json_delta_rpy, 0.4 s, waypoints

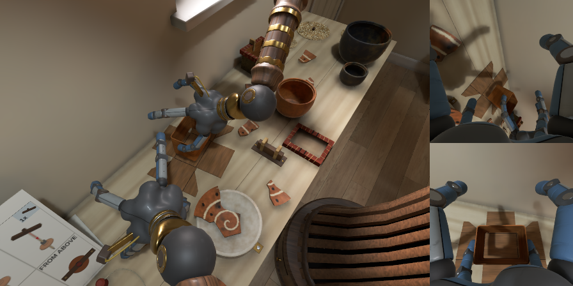R 791 -79 171, 81 -14 -57, -52 -63 -58, 169, tips 0 -95 179, 94 0 179, 0 94 179, -95 0 179. L 788 184 181, 66 -41 -63, 75 30 58, 185, tips 0 102 179, 146 0 158, 0 -102 179, -146 0 158. Base. Camera 546 334 720, 17 -53 -83, -96 -29 -2

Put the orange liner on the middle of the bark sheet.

{"right": {"position": {"x": 2.1, "y": 2.8, "z": -14.2}, "rotation": {"roll": 0.0, "pitch": 0.1, "yaw": -0.5}, "grip": 0.79, "index": {"index_x": 0.6, "index_y": 0.0, "index_z": 0.1}, "middle": {"middle_x": -7.9, "middle_y": -11.4, "middle_z": 1.1}, "ring": {"ring_x": 11.0, "ring_y": 8.0, "ring_z": 1.0}}, "left": {"position": {"x": 0.7, "y": 5.5, "z": 2.4}, "rotation": {"roll": -0.1, "pitch": -1.3, "yaw": -0.6}, "index": {"index_x": 0.0, "index_y": 0.0, "index_z": 0.3}, "middle": {"middle_x": 0.0, "middle_y": -0.1, "middle_z": -0.1}, "ring": {"ring_x": 0.1, "ring_y": 0.0, "ring_z": 0.1}}, "base": {"forward": 0.0, "left": -0.1, "turn_left": 0.0}}
